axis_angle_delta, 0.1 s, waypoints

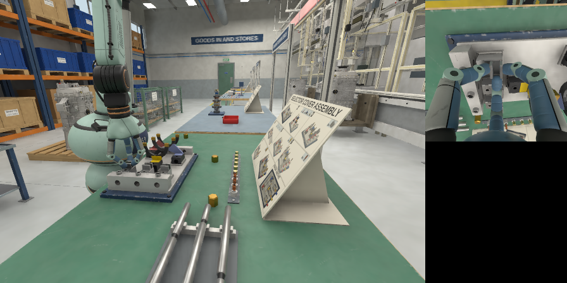R 201 -307 877, 1 7 -100, 53 85 7, 16, tips 0 -18 145, 15 10 146, -10 7 143. Base. Camera 545 -847 1120, -14 95 -29, 99 14 -2

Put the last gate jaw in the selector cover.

position: 0.1 0.1 -0.1; rotation: -0.94 -0.34 0.00 2.8; gripper: 0.1; thumb: 0.1 0.9 -0.4; index: -1.0 -1.0 -0.6; middle: 0.3 0.0 -0.1
base: 0.0 0.0 0.0
